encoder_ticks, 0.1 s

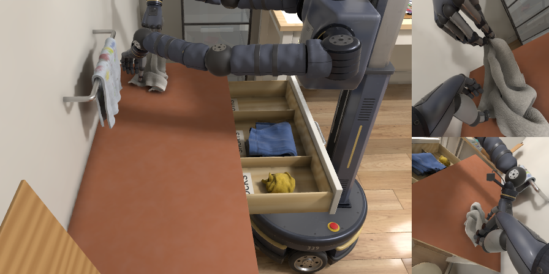R joints 77 31 -56 54 99 -92 -68, 640 -215 861, 0 0 -100, 2 100 0, 0, tips 14 43 124, 22 47 125, 4 53 127, -13 47 122, -27 49 109. L joints 83 -5 -85 34 95 -49 -31, 710 -92 786, 12 2 -99, -47 88 -4, 42, tips 15 -18 124, 21 -75 126, 4 -75 125, -12 -76 122, -27 -78 109. Torso joints 538. Base. Camera 406 1213 1550, 2 -77 -63, -100 -3 0
2929,2406,1412,2660,3179,1003,1276,0,14,43,124,22,47,125,4,53,127,-13,47,122,-27,49,109,2988,1997,1076,2433,3124,1492,1693,42,15,-18,124,21,-75,126,4,-75,125,-12,-76,122,-27,-78,109,538,0,0,2048

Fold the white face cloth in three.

2929,2406,1412,2660,3179,1003,1276,0,21,82,99,18,26,113,5,37,119,-13,48,122,-27,49,109,2977,1993,1077,2425,3119,1501,1687,42,15,-18,124,21,-76,126,4,-76,125,-12,-76,122,-27,-77,109,538,0,0,2048
